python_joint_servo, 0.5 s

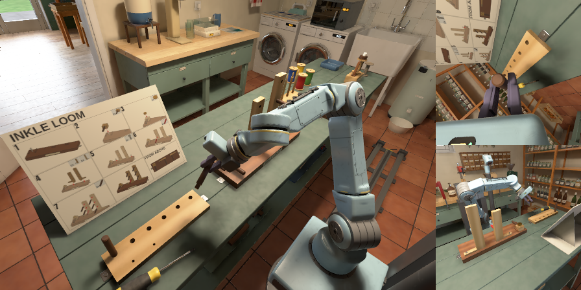R joints 38 39 115 111 -89 72 -56, 426 281 172, 54 41 -74, -55 -49 -67, 14. Torso joints 274. Camera 140 576 601, 51 -57 -65, -72 -70 5
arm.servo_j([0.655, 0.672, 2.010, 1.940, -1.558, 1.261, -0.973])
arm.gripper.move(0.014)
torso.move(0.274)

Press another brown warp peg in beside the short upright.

arm.servo_j([0.995, 0.718, 2.259, 2.028, -1.477, 1.418, -0.619])
arm.gripper.move(0.000)
